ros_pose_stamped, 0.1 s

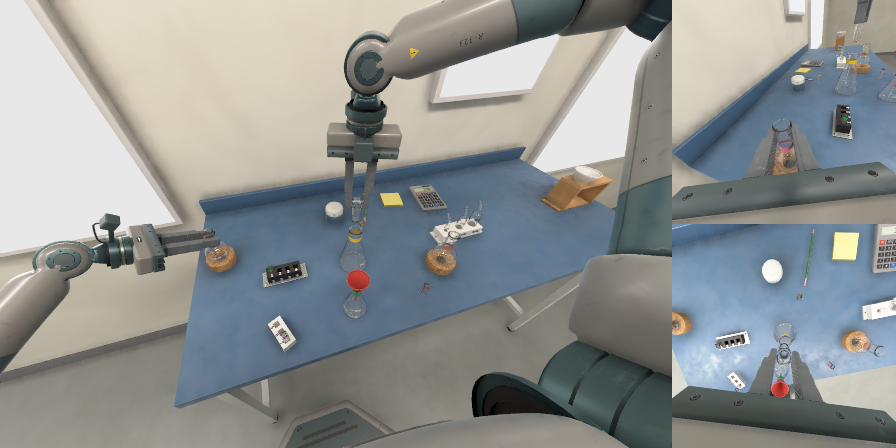R 508 -180 241, 1 0 -100, -33 -94 -1, 27. L 625 190 104, 39 -81 -43, -90 -43 0, 26. Base. Head -16 44. Camera 134 -21 560, 69 -20 -70, -28 -96 0
right_pose: {position: {x: 0.5076, y: -0.1798, z: 0.2414}, orientation: {x: -0.986, y: 0.169, z: -0.004, w: 0.002}}
right_gripper: {position: 0.0269}
left_pose: {position: {x: 0.6254, y: 0.1899, z: 0.1037}, orientation: {x: 0.716, y: -0.449, z: 0.453, w: 0.284}}
left_gripper: {position: 0.0265}
base: {forward: 0.0000, left: 0.0000, turn_left: 0.000}
head: {pan: -0.280, tilt: 0.768}

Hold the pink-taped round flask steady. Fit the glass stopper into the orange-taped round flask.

right_pose: {position: {x: 0.4868, y: -0.2490, z: 0.2407}, orientation: {x: -0.982, y: 0.191, z: -0.001, w: 0.000}}
right_gripper: {position: 0.0190}
left_pose: {position: {x: 0.6255, y: 0.1892, z: 0.1037}, orientation: {x: 0.716, y: -0.449, z: 0.453, w: 0.284}}
left_gripper: {position: 0.0187}
